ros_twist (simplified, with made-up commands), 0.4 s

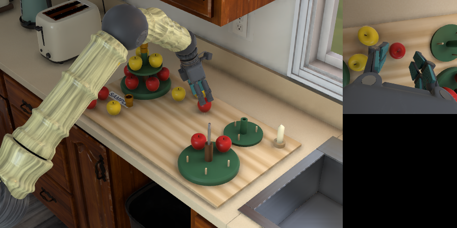R 942 -282 1004, 22 -19 -96, -62 -78 1, 64. Camera -479 -1105 2112, 67 45 -59, 55 -84 -2

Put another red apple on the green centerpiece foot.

twist: {linear: {x: 0.015, y: 0.012, z: -0.001}, angular: {x: -0.02, y: -0.03, z: 0.05}}
gripper: {position: 0.064}
